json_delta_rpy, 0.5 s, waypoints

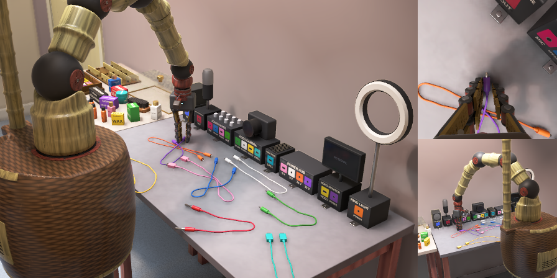R 617 282 820, 0 0 -100, 66 -75 0, 18. Base. Camera -467 -1245 1697, 56 71 -43, 78 -62 0

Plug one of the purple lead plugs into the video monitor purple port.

{"arm": {"position": {"x": -0.3, "y": -0.7, "z": -2.0}, "rotation": {"roll": -0.2, "pitch": 0.1, "yaw": -0.3}, "grip": 0.07}, "base": {"forward": 0.2, "left": -0.4, "turn_left": 0.0}}
